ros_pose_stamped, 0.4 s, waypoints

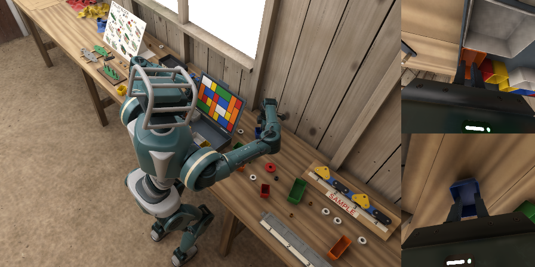R 586 -132 40, 0 0 -100, -67 -74 0, 28. L 313 252 47, -45 1 -89, -1 -100 0, 13. Base. Camera -382 -656 1274, 44 46 -77, 73 -68 1
right_pose: {position: {x: 0.5863, y: -0.1319, z: 0.0399}, orientation: {x: 0.933, y: -0.360, z: 0.000, w: 0.002}}
right_gripper: {position: 0.0284}
left_pose: {position: {x: 0.3126, y: 0.2523, z: 0.0474}, orientation: {x: -0.973, y: 0.005, z: 0.233, w: 0.003}}
left_gripper: {position: 0.0133}
base: {forward: 0.0000, left: 0.0000, turn_left: 0.000}

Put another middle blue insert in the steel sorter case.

right_pose: {position: {x: 0.5865, y: -0.1316, z: 0.0397}, orientation: {x: 0.933, y: -0.359, z: 0.001, w: 0.002}}
right_gripper: {position: 0.0317}
left_pose: {position: {x: 0.3126, y: 0.2524, z: 0.0454}, orientation: {x: -0.973, y: 0.001, z: 0.233, w: 0.003}}
left_gripper: {position: 0.0072}
base: {forward: 0.0000, left: 0.0001, turn_left: 0.000}
